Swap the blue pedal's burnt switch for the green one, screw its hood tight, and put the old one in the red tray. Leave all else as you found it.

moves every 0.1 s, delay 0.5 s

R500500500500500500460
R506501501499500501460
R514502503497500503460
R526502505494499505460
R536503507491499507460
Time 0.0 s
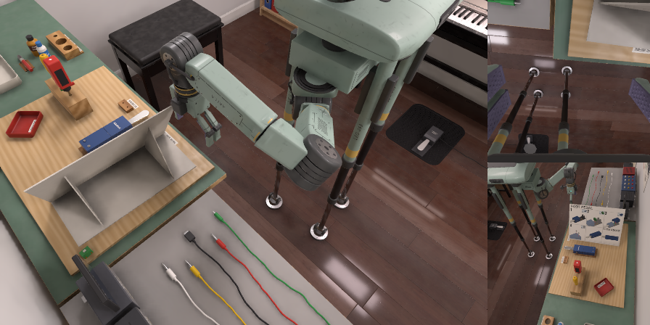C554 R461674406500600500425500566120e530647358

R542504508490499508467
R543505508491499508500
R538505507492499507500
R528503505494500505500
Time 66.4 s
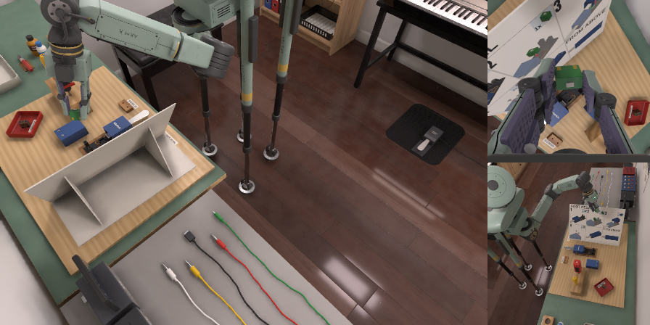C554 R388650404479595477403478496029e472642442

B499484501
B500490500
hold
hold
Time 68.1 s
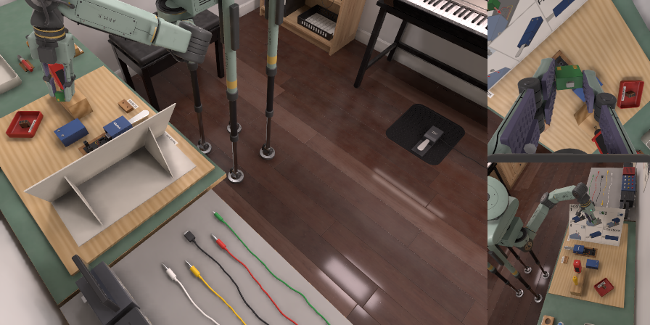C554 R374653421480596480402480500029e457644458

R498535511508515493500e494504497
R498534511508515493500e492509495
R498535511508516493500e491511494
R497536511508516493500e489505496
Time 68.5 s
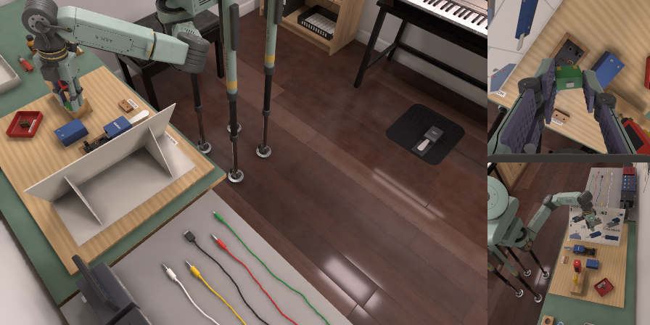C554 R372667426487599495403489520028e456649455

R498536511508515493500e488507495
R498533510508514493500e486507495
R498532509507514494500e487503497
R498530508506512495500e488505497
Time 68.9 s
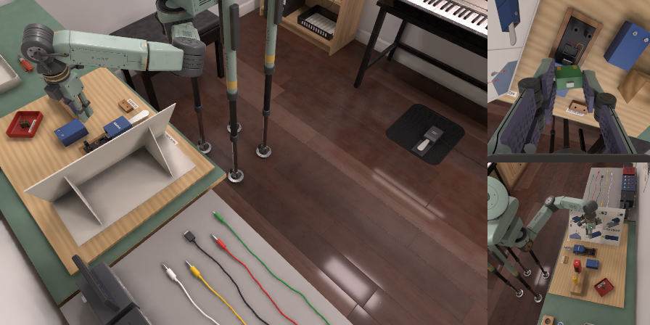C554 R372683431499600509409495541028e453652453

R499527505504507497500
R500526502502503499500
R500525501500501500500
R500521500
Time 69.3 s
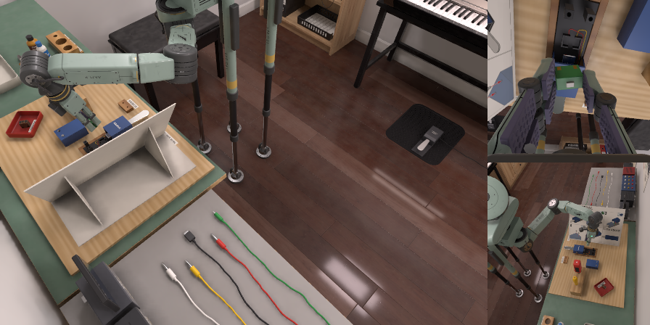C554 R371699436513597520421498561028e447656451

R500512500
R500504500
hold
hold
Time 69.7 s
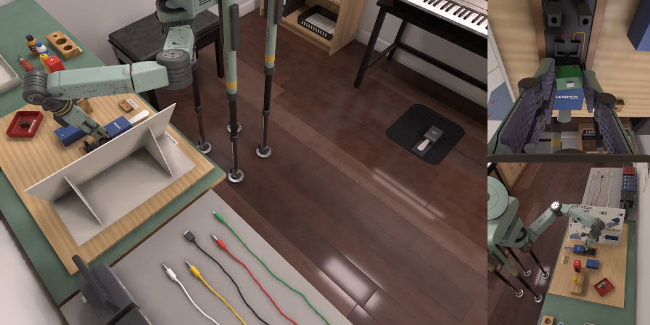C554 R370711438521595524429498570028e444660449

R500503499499500499500
R500506498
R499505499499500500500
R498503500
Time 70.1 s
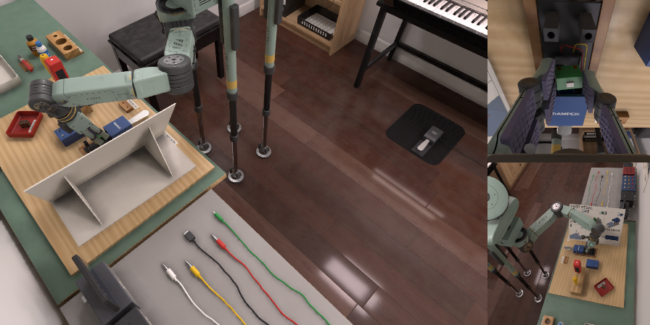C554 R370717438520595524429498570028e444663449

R497501500
R497501500500500501500
R500501501499500505500
R501501501497500509500
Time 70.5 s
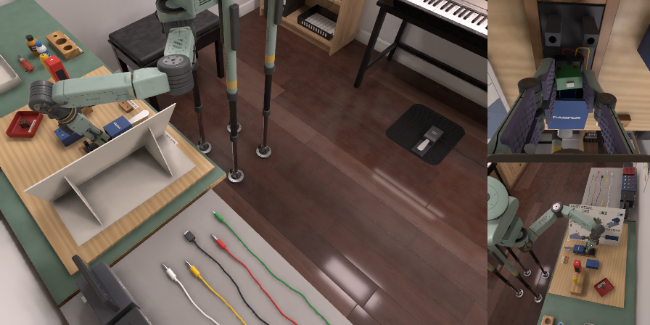C554 R370719438521595523428499570028e444663449

R503501500497501512500
R503501500497501513500
R503501500498500511500
R502501500499500507500
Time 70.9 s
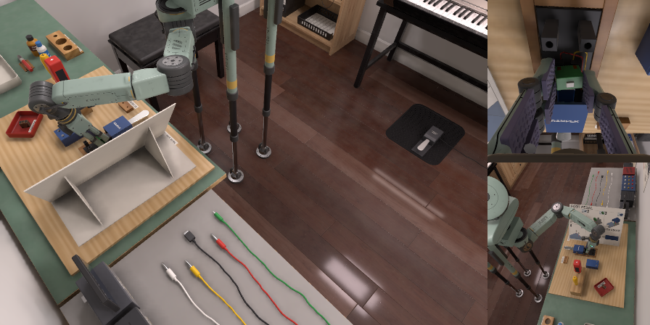C554 R369720438520595522429499570028e444663448

R501504500
R501506500500500501500
hold
hold
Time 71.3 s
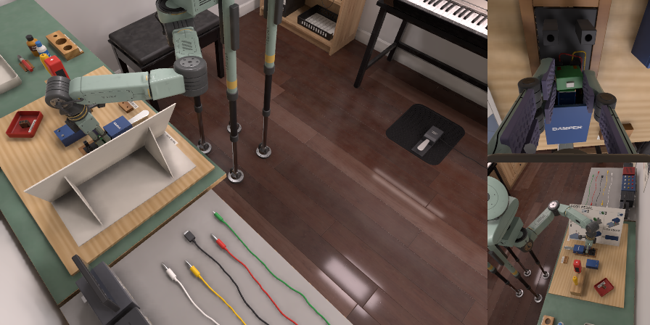C554 R371720438503598517430490571028e455666450

hold
R501501500500500500511
hold
R500501500
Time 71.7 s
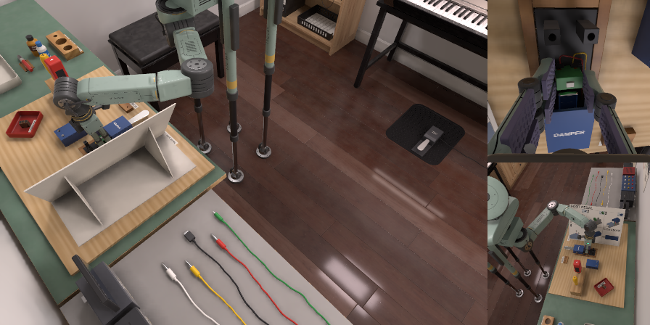C554 R371722438498599517431486571028e459668451

hold
R500498500
R500491498
R500482497
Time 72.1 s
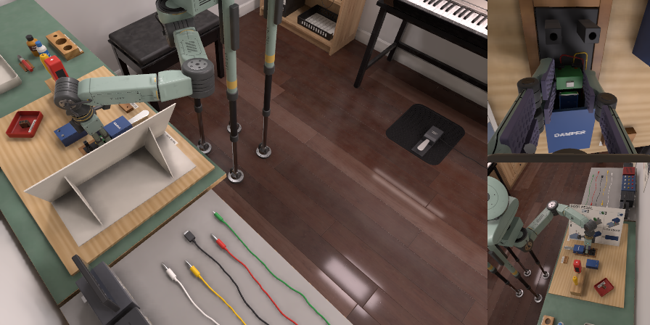C554 R371722438498599517431486571032e460668451

R500474496
R497472497499500499538
R487480502498500499500
R476492509496500499500
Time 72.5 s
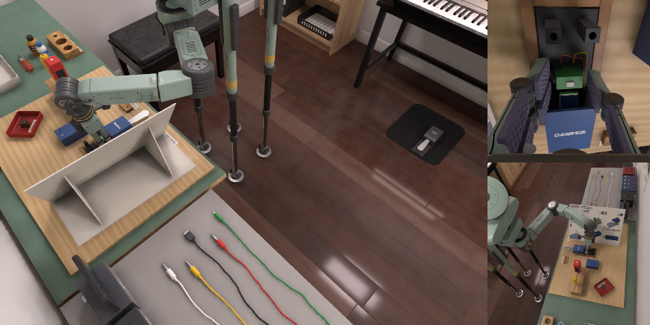C554 R371721438498599517431486571040e460668451

R468498513495500500500e474489497
R463499515494501500500
R461499516493500499500
R462499516494500499500
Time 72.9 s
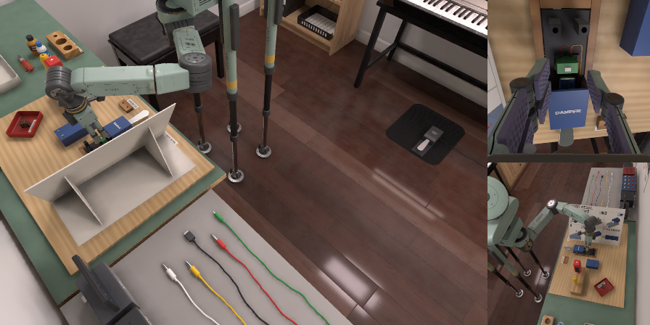C554 R370710437498599516431488571041e458663451

R467500514495500500500
R473502512495500500500
R485507506
R494510503
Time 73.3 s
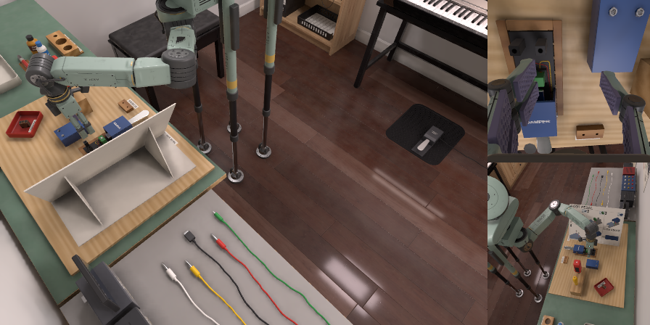C554 R356709443500600508431494572072e447659450

R499508500500500501500
hold
hold
hold
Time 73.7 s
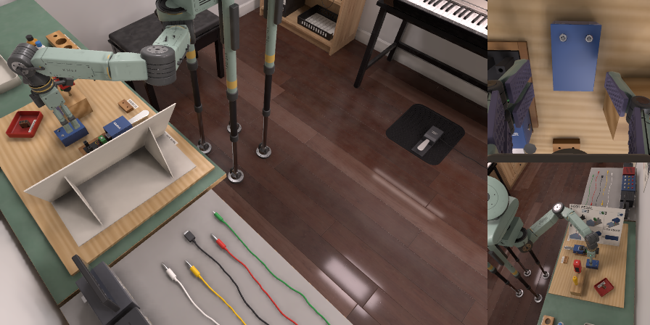C554 R342710448501600500431500572078e433656450

R500507500
R500515500500501500500
R499520500
R499521500
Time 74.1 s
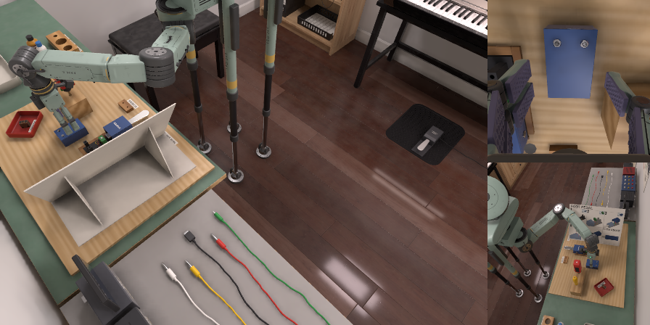C554 R342712449500600500431500572078e432657450

R500518501
R500515501500501500500
R500509500
hold
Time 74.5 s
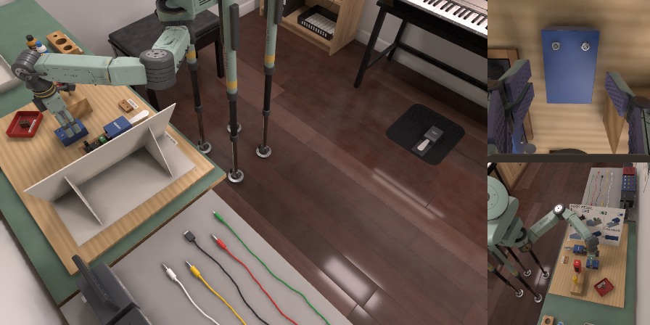C554 R342717448500600500432500573078e432658449

hold
R500500500500500500470
hold
hold
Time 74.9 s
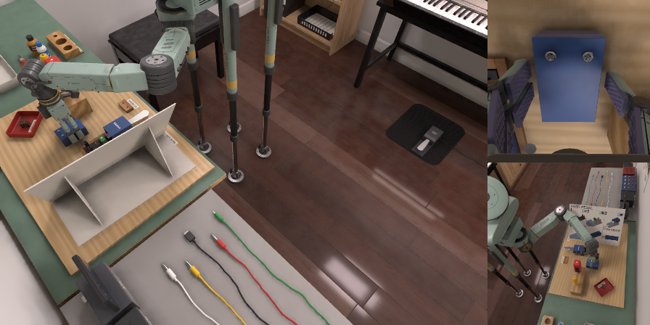C554 R342724449500600500432500574078e432662448

hold
hold
hold
hold
hold
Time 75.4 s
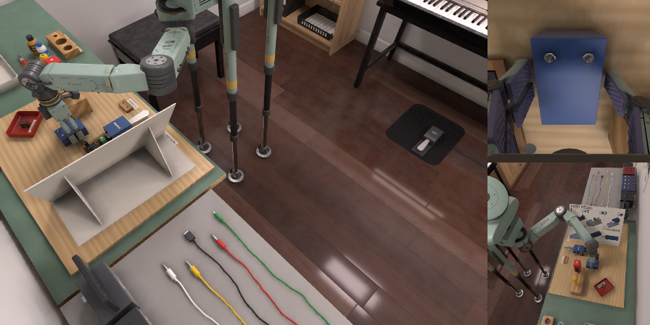C554 R342724449500600500432500574074e432663448

hold
hold
R500491500
R500482500
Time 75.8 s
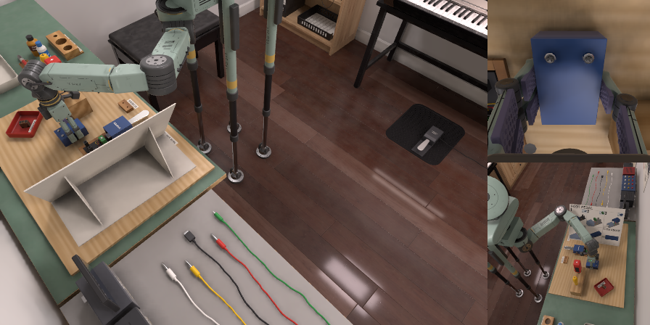C554 R342724449500600500432500574057e432663448

R500473500
R500469500
R500473500
R500481500500500500500
R500490500
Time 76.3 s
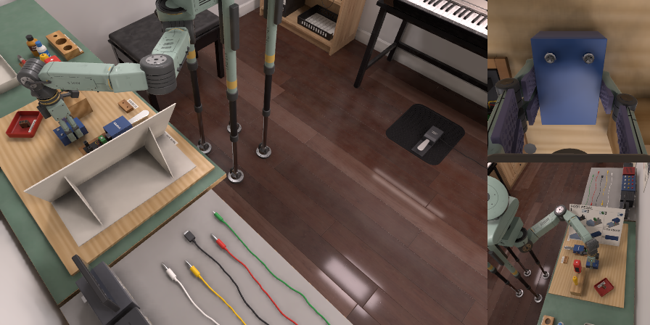C554 R341722449500600500432500574057e432662448

hold
hold
hold
R511501494
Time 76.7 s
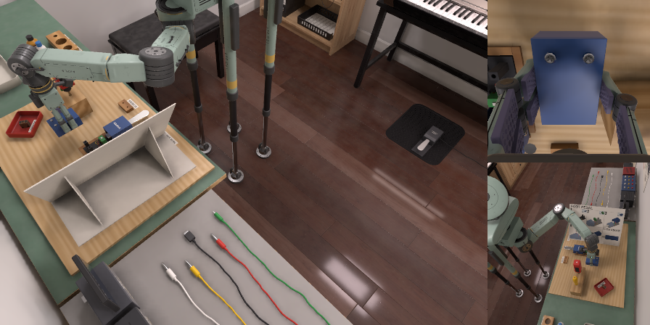C554 R342710449500600500432500574057e432657450

R523501487
R535500480e534499502
R542500477
R544500476
R539502479
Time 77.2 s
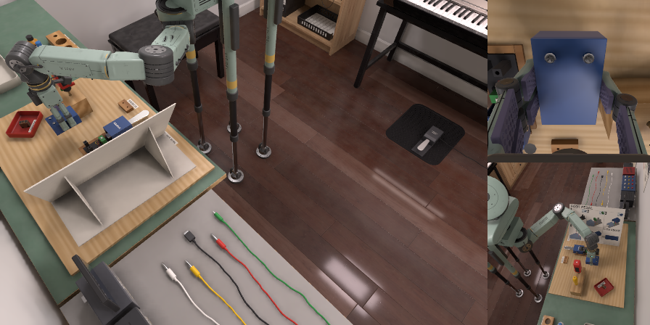C554 R342709449500600500432500574057e432656450

R525511487
R511521495
R503523500
R502520502500499500500
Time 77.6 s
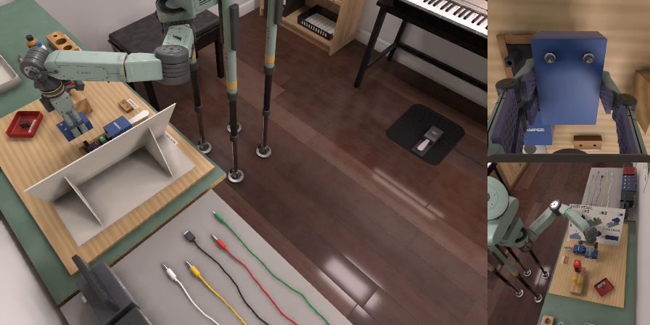C554 R355709441500600500432500574057e445656451

R501511501
hold
hold
hold
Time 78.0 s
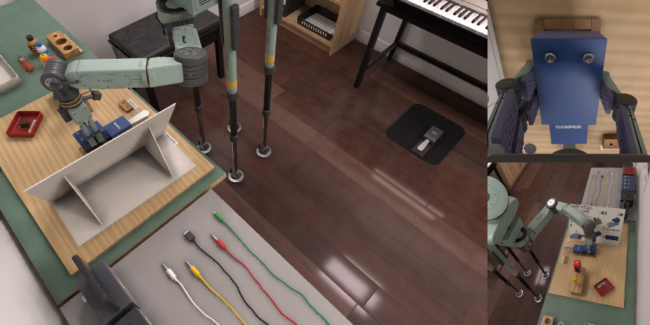C554 R367714435500600500432500574057e456659452

R501501501498501498500
R502503501496501497500
R501504501
R500504501
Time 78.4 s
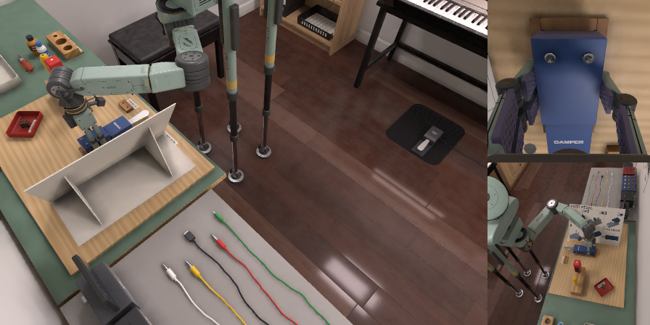C554 R367719435500600500432500573057e456662451

R500503500502500501500
R500502500503500502500
R500502500502500502500
R500503500
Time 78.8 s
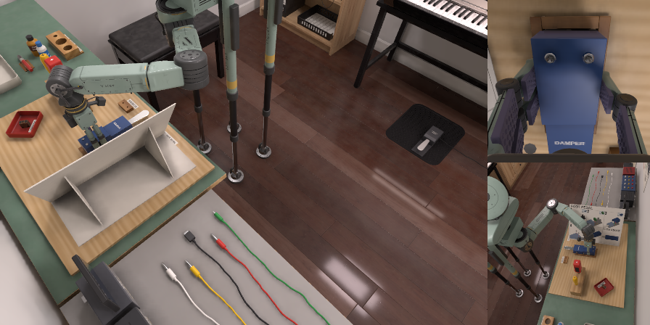C554 R368720435503600497432504574057e456661451

R500503500
hold
hold
R500501500500500500513
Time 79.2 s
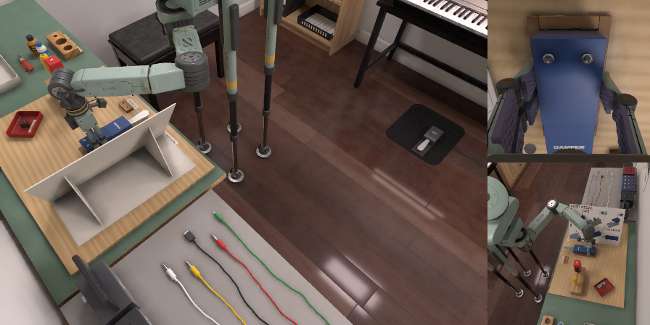C554 R368722436501600500432501574057e456662451

hold
hold
hold
hold
hold
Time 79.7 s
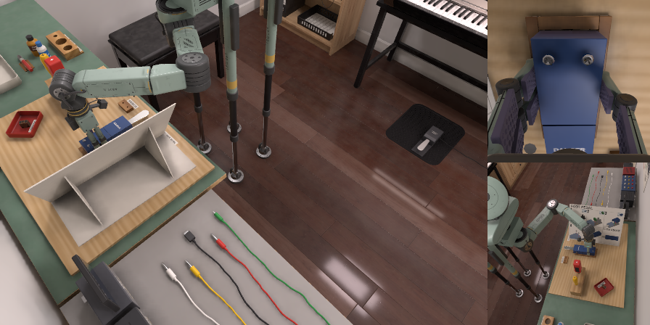C554 R368722436500600500432500574057e457663451

R500496500
R500488500
R500479502
R499471504
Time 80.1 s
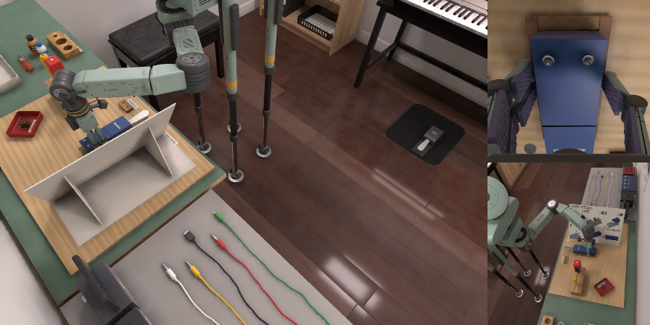C554 R368723436500600500432500574070e457663451

R498469513499499501496
R496475527497499503500
R495480538496500504500
R494483542496500505500
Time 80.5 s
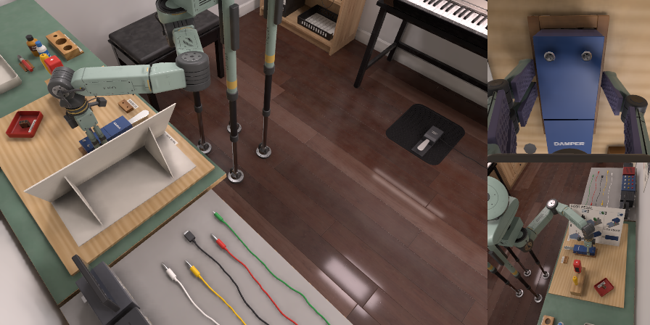C554 R368719436500600500432500574070e457662451

R494484544496499505500
R494485544496499505500e498498500
R494485544496499505500e495500498
R494485543496500505500
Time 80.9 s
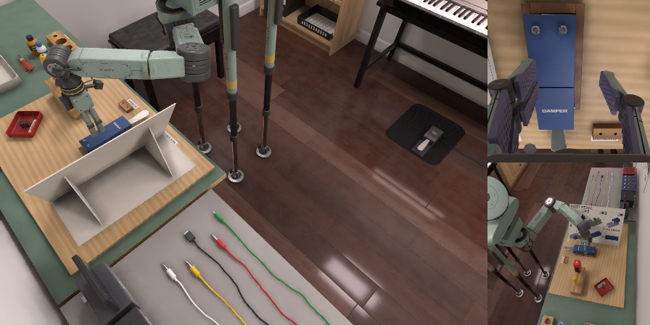C554 R367707444497600496432501573066e458656453

R491486543497500504500e484493499
R486486543497500504500e473499494
R479488538e464494495
R472491533500500501500e453498494
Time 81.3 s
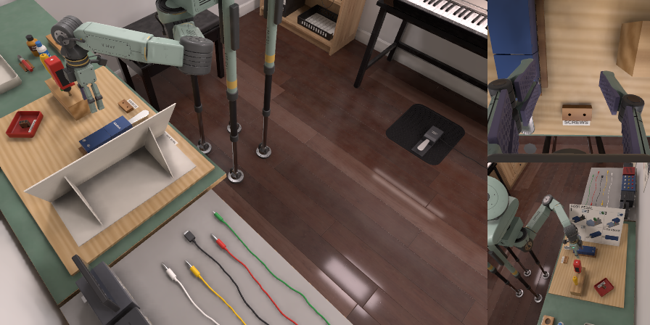C554 R364700464489599489431501572066e459651455

R471493528e454498496
R476496521e465495500
R486497511e481495502
R494499504500500501500
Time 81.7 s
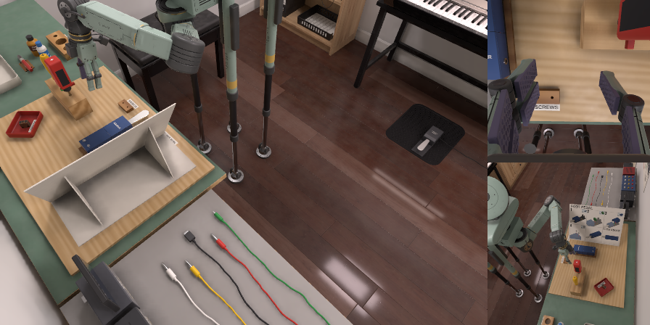C554 R359694482483597483431501572066e452649455

hold
R500500500
hold
R497500496
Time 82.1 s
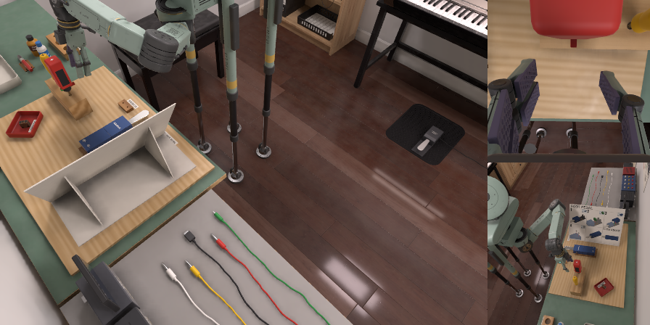C554 R349691493483597483431501572066e434646454

R491500490
R485501484501500501500
R483501482
R483500481
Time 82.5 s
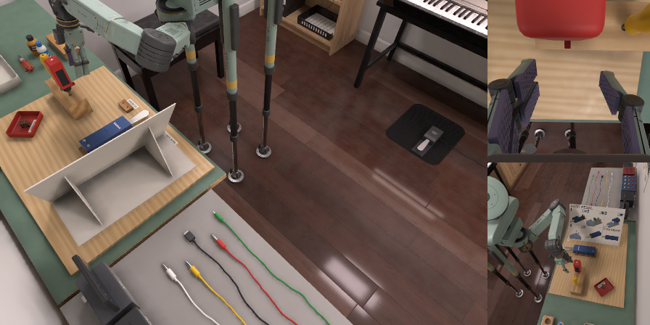C554 R348691493483597483430500572066e432646454

R484499483501500501500
R489500488
hold
hold
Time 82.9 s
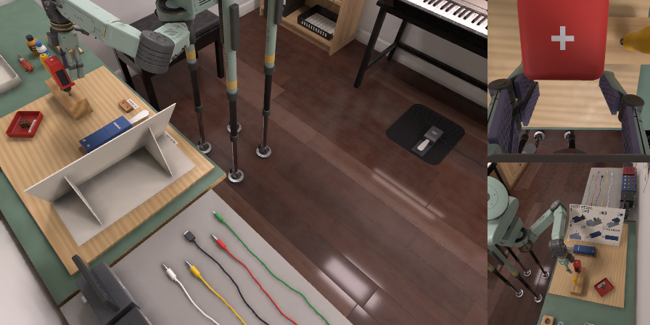C554 R343691488482597484431499572066e431647453

R500500500499499500466
R500500500
R500500500500500500500
hold
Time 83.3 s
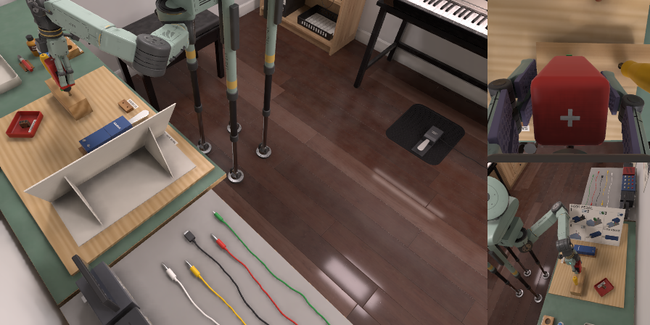C554 R337691482481597485431498572066e429649453

hold
hold
hold
hold
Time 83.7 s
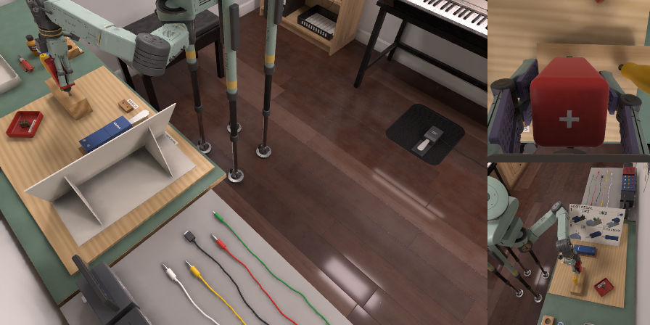C554 R337691482482597484430498571060e428649453

hold
hold
R501490500
R501479500
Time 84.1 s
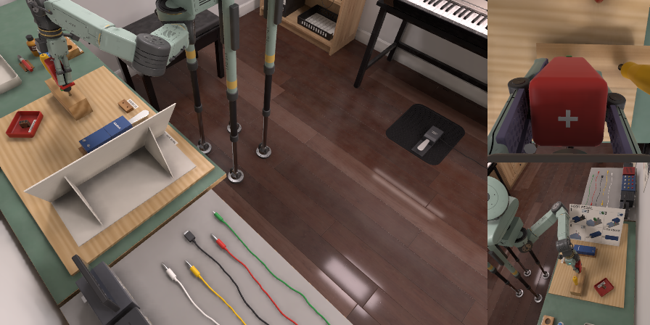C554 R337691482481597484430498572042e428649453

R501466501
R502460501
R502465501
R501476501
R500487500
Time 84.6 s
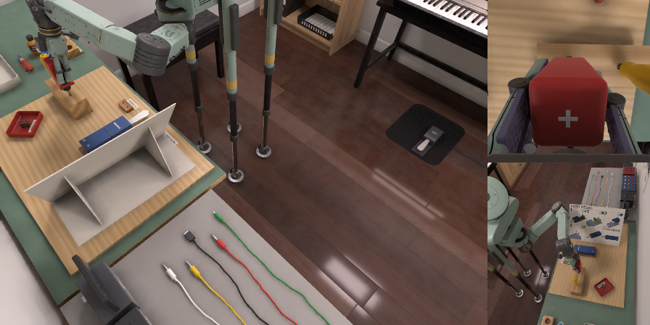C554 R337688482481597485430498572042e429649453

hold
hold
hold
R504499491
